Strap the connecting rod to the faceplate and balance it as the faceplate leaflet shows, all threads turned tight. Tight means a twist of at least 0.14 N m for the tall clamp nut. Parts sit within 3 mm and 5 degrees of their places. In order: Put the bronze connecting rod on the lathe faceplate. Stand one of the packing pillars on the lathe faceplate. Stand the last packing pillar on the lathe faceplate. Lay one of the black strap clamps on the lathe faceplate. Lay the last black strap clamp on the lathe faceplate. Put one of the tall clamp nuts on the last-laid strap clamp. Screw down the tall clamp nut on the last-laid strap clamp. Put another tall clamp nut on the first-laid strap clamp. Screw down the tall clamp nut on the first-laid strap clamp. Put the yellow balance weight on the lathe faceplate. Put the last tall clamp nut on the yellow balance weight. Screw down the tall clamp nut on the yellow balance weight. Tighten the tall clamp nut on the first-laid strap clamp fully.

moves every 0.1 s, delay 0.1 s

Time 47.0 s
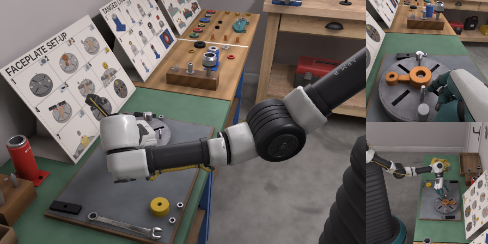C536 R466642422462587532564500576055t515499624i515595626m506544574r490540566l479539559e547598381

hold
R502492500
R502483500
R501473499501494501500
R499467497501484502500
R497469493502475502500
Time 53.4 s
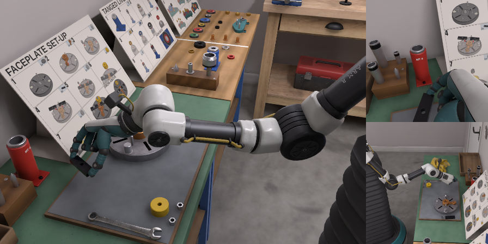C536 R446630396449574457435500576044t516507624i514586625m506545563r490541557l478541551e567612394

R522499525500528500500
R521499525500528500500
R521499525500529500500
R521499525500529499500
R522500526500529499500
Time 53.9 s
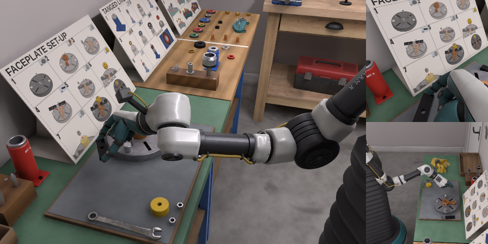C536 R455629410434574484476501597044t516507624i514586625m506545563r490542556l478541551e571614391

R523499528500529499500
R523500529500527499500
R521499527500523499500
R518499523501518499500
R514498519501513500500
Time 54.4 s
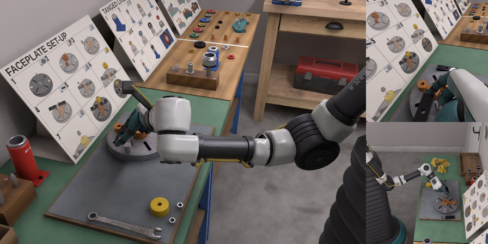C536 R466630424434574512518501598044t516507624i514586625m506545563r490542556l478541551e570614392

R510499512500508500500
R505499505500504500500
hold
hold
R501498499
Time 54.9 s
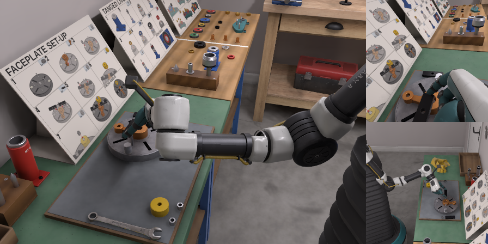C536 R469630428435574518528501596044t516507624i514586625m506545563r490542556l478541551e570613393

hold
R500500500
R500503500
R500503500
R501502499
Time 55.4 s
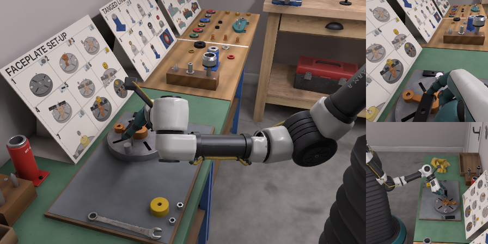C536 R468631429435574518528500596044t516507624i514586625m506545563r490542556l478541551e570613393

R501502499
R501504499
R501504499
R501504499
R501503499
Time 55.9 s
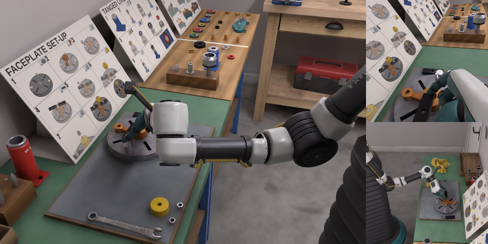C536 R468634429435574519528500596044t516507624i514586625m506545563r490542556l478541551e571614393

R501504499
R501504499
R502504499
R502503499
R501503499
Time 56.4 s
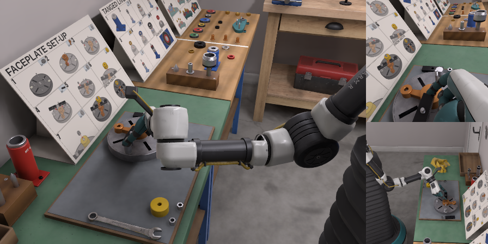C536 R468636429436574519528500596044t516507624i514586625m506545563r490542556l478541551e571614393

R501502499
R501501499
hold
hold
R501500499500500499500t501511500i501489500
Rt500502500i500498500
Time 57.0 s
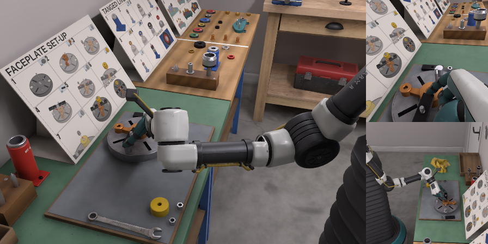C536 R468638428435574519528500596044t517507624i515586625m506545563r490542556l478541551e571614393

Rt500498500i500502500
Rt499496500i499504500
Rt499494500i500506500m500500502r500499501l500499501
Rt498495500i500506500m500499506r500497503l500499504
Rt499498500i501503500m500500506r500499506l500499503
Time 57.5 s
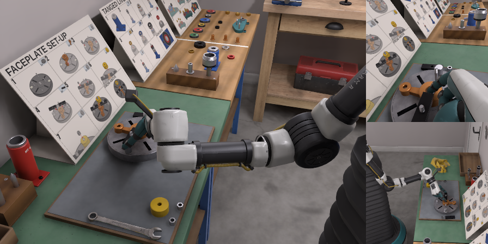C536 R468638428436575518528500596053t516500624i515593625m506544565r490541558l478541553e571614393

Rt499500500m500500506r500499505l501499506
R501494501i500499500m500500506
R501485505500499500500r500500502l501499504
R501479512500495499500r500500502
R502478520499486496500r500500502
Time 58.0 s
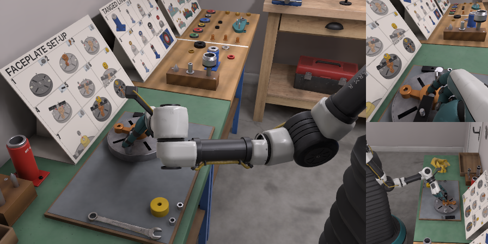C536 R468635430436575518527500596053t515500624i515593625m506544574r490540563l479539559e571614394

R503483527499477493500r500500502
R503487528499472491500
R502491527500471491500
R501492524501471491500
R501494522502471491500
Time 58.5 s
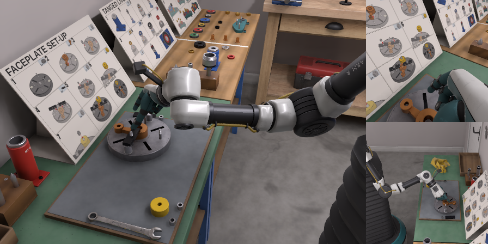C536 R469630442445583491484500599053t515500624i515593625m506544574r490540565l479539559e579608420

R501495521503471491500
R501497521504471492500
R500497521504471492500
R500498521505471492500
R500498520505472493500
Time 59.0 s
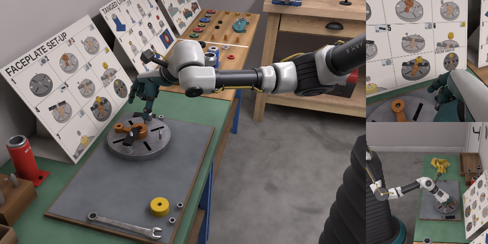C536 R470629451464590476444500583053t515500624i515593625m506544574r490540566l479539559e582598437

R500499520506472494500
R500500519507472494500
R500500519508471495500
R501502519508471496500
R501503520508471497500
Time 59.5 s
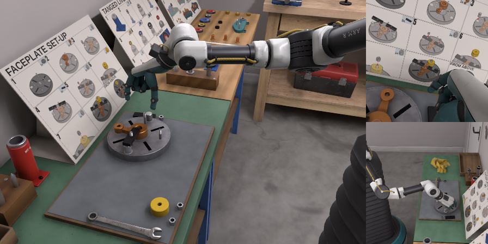C536 R470630462487596474411500545053t515500624i515593625m506544574r490540566l479539559e579585447

R501506521509471497500
R501508520509472498500
R502512518509475499500
R502512514507480499500
R502507507505488500500
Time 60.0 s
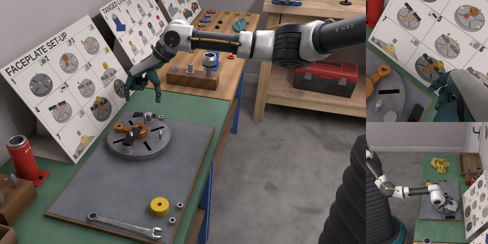C536 R471636472499599484400500504053t515500624i515593625m506544574r490540566l479539559e568582444

R501501501502495500500
hold
hold
hold
hold
hold
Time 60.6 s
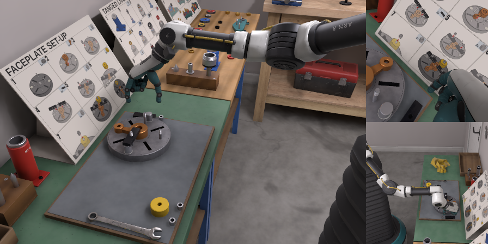C536 R471636472500599486400500500053t515500624i515593625m506544574r490540566l479539559e566581443

R502498498
hold
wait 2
R501503499500503500500
R501510500500505500500
R501517500500505500500
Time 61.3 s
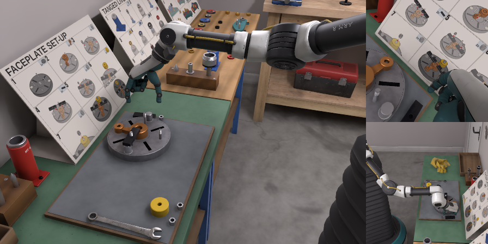C536 R471637472500599486400500501053t515500624i515593625m506544574r490540566l479539559e566582443

R501519500
R501518499
R501515499
R502511498
R502507498
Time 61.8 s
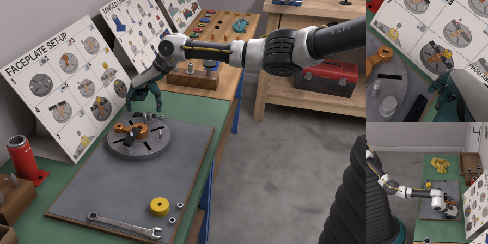C536 R471646473499599486400500505053t515500624i515593625m506544574r490540566l479539559e564584439

R501504496
R500502496
R500500496
R501499496
R501498496
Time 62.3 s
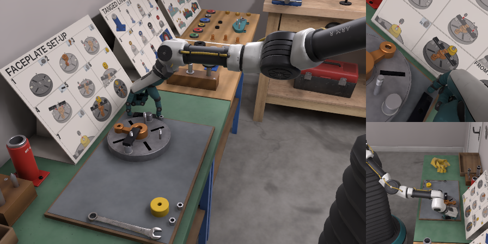C536 R471649472499599486400500505053t515500624i515593625m506544574r490540566l479539559e562585437

R501498496
hold
hold
hold
Rt500505500i500494500
hold
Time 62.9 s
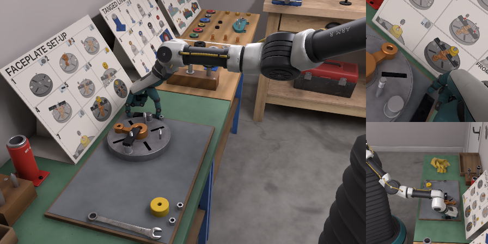C536 R470649471499599486400500505053t515500624i515593625m506544574r490540566l479539559e562585437

Rt499500500i500495500
Rt500498500i500495500
Ri500494500
Rt500503500i500497500
Rt500510500i501493500m500500499r500501499l500500499
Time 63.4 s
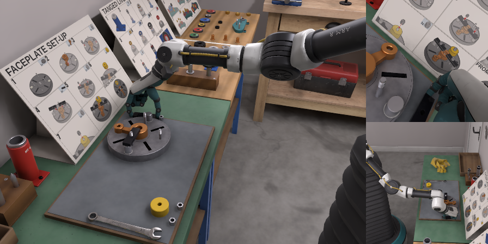C536 R470649471499599486400500505048t515501624i515585625m506544574r490540566l479539559e562585437

Rt500516500i501487499m500500497r500500497l500500497
R502496499t501517500i502484499l501500497
R502489498t501518500i501482499m500500497r500500497
R502481499501501500500m500500497r500500497l501501498
R502473499501509500500m500500497l500500498
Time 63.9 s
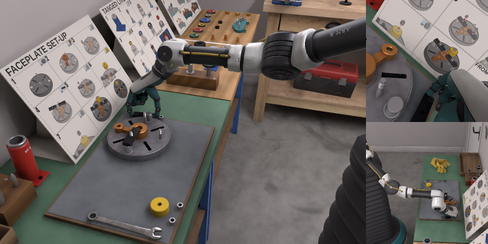C536 R470648471499599486400500505045t515504624i515584625m506544570r490540562l479539556e563585438

R502471499500519500500m500500497r500500497l500500498
R502472498499526500500m500500497l500500498
R502474498500529501500m500500497r500501497l500501498
R502477496500530501500
R502479495500530501500t502518499m500500497l500501498
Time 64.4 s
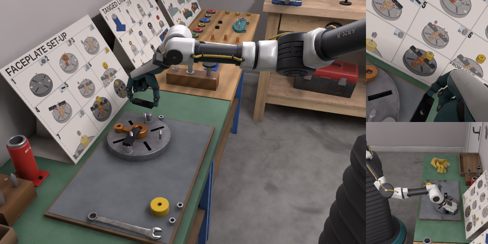C536 R471635471494599488410499543045t515504624i515584626m506544565r490541558l479540553e574587443

R502482493499530500500
R503484491499530500500m500501498r499501499l500501499
R503486487500530500500
R504488484500529500500
R504492482500529500500t500517499r500502499
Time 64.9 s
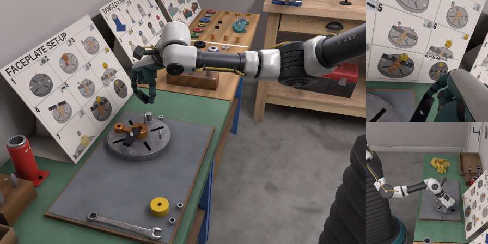C536 R472628467488599492440499580045t516504624i515584626m506545563r490541557l478541551e572593437

R505496482500529499500
R505499481500530499500
R505500480500530499500
R505501478500530500500
R505501477500529500500
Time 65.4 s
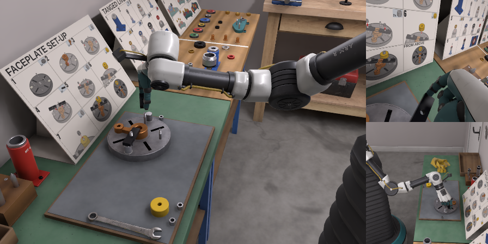C536 R473628459485599498485499599045t515504624i515584626m506545562r490543556l478541551e563599422

R505502477500526500500
R504501480500521499500
R503500487500513499500
R502498494
hold
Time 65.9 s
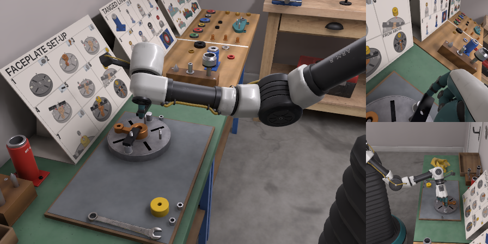C536 R475629451486599503515499599045t515504624i515584626m506545562r490543556l478541551e556600411

hold
hold
hold
R501499499500501501500
R501501500
R501504502500502501500
